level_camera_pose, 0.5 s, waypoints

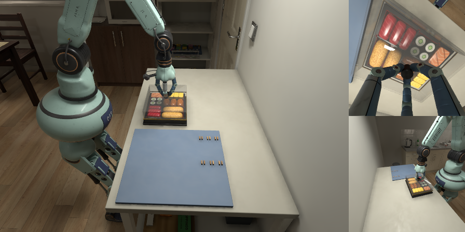R -39 544 858, 2 100 1, 3 -1 100, 15, tips 0 -15 147, 14 8 146, -13 8 146. Base. Camera 641, 0 62 79, 100 0 0
R490636465502600501503499600015t500500500i500500500m500500500 B500500500

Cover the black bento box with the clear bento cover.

R490638465500600500503500600001t500521488i476485483m525483482
